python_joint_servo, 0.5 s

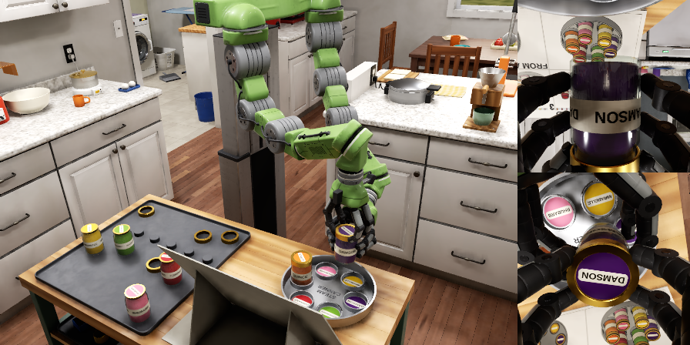R joints 18 14 59 41 118 151 107, 564 -355 210, -1 0 -100, 99 -12 -1, 40, tips 19 -29 146, 18 27 146, -18 27 145, -18 -28 146. L joints -37 31 12 43 76 -48 -151, 560 -351 159, 23 -91 -35, 97 24 0, 52, tips 19 35 146, 18 -33 146, -18 -32 146, -18 35 147. Torso joints 827. Base. Camera 1075 -1181 883, -62 63 -46, 73 68 -5
right.servo_j([0.313, 0.246, 1.024, 0.713, 2.052, 2.631, 1.860])
right.gripper.move(0.040)
right.move_thumb(0.019, -0.029, 0.146)
right.move_index(0.018, 0.027, 0.146)
right.move_middle(-0.018, 0.027, 0.145)
right.move_ring(-0.018, -0.028, 0.146)
left.servo_j([-0.649, 0.533, 0.216, 0.742, 1.333, -0.830, -2.632])
left.gripper.move(0.052)
left.move_thumb(0.019, 0.035, 0.146)
left.move_index(0.018, -0.033, 0.146)
left.move_middle(-0.018, -0.032, 0.146)
left.move_ring(-0.018, 0.035, 0.147)
torso.move(0.827)
base.move(0.000, 0.000, 0.000)

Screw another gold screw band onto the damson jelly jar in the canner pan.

right.servo_j([0.313, 0.243, 1.028, 0.715, 2.051, 2.635, 1.861])
right.gripper.move(0.025)
right.move_thumb(0.017, 0.001, 0.135)
right.move_index(0.020, -0.014, 0.125)
right.move_middle(-0.016, -0.013, 0.125)
right.move_ring(-0.016, 0.014, 0.125)
left.servo_j([-0.636, 0.466, 0.250, 0.800, 1.328, -0.846, -2.603])
left.gripper.move(0.068)
left.move_thumb(0.019, 0.043, 0.146)
left.move_index(0.018, -0.042, 0.147)
left.move_middle(-0.018, -0.042, 0.147)
left.move_ring(-0.018, 0.043, 0.147)
